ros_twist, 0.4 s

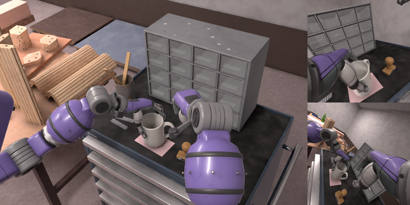R 637 -133 238, 24 25 -94, 61 71 35, 35, tips 15 22 124, 21 72 126, 3 72 126, -13 73 122. L 695 12 84, 12 -38 -92, -96 18 -20, 71, tips 16 -1 124, 21 -86 125, 4 -87 125, -12 -82 122. Camera 103 -458 831, 60 47 -65, 58 -82 -6

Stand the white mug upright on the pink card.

right_twist: {linear: {x: 0.000, y: 0.000, z: 0.000}, angular: {x: 0.00, y: 0.00, z: 0.00}}
right_gripper: {position: 0.035}
right_thumb: {thumb_x: 0.000, thumb_y: 0.000, thumb_z: 0.000}
right_index: {index_x: 0.000, index_y: 0.000, index_z: 0.000}
right_middle: {middle_x: 0.000, middle_y: 0.000, middle_z: 0.000}
right_ring: {ring_x: 0.000, ring_y: 0.000, ring_z: 0.000}
left_twist: {linear: {x: -0.003, y: 0.000, z: -0.023}, angular: {x: 0.02, y: 0.08, z: 0.00}}
left_gripper: {position: 0.056}
left_thumb: {thumb_x: 0.000, thumb_y: 0.000, thumb_z: 0.000}
left_index: {index_x: 0.000, index_y: 0.000, index_z: 0.000}
left_middle: {middle_x: 0.000, middle_y: 0.000, middle_z: 0.000}
left_ring: {ring_x: 0.000, ring_y: 0.000, ring_z: 0.000}
